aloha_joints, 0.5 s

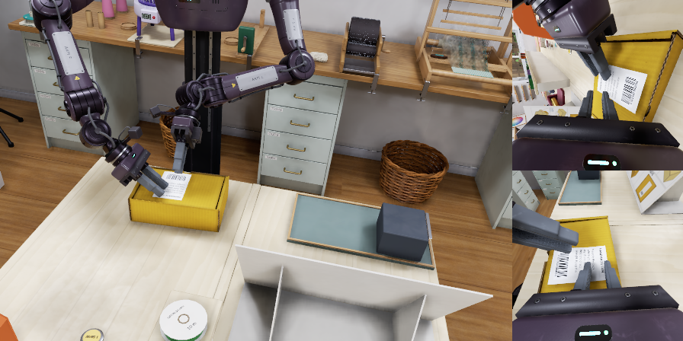R joints 70 34 -106 63 -21 32 51, 604 -83 90, 17 74 -65, 98 -19 3, 24. L joints 33 17 -73 91 20 -61 -43, 567 -42 130, 77 -13 -63, -62 11 -78, 16. Torso joints 906. Base. Camera 1527 48 804, -81 10 -57, 7 99 8
[0.575, 0.303, -1.266, 1.586, 0.354, -1.057, -0.744, 0.15, 1.230, 0.589, -1.851, 1.093, -0.367, 0.553, 0.889, 0.22, 0.906, 0.000, 0.000, 0.000]

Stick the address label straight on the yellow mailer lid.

[0.596, 0.149, -1.105, 1.274, 0.150, -0.915, -0.718, 0.15, 1.222, 0.576, -1.864, 1.078, -0.377, 0.543, 0.889, 0.22, 0.905, 0.000, 0.000, 0.000]
